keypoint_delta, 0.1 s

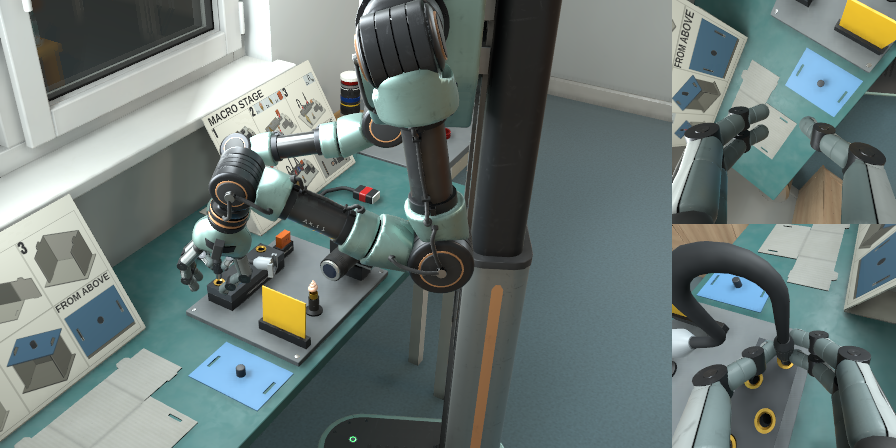R -237 922 1268, -16 65 -74, -98 0 20, 11, tips 0 -15 144, 12 13 146, -12 13 146. L -206 780 1015, -27 94 19, 95 29 -7, 30, tips 0 24 145, 12 -22 147, -12 -23 147. Base. Camera 1744, 0 55 84, 100 0 0

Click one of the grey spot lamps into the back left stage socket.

R501512504488493498508493494t500523488i500481492m500481491 L500500500t500500499i500500499m500500500 B500500500
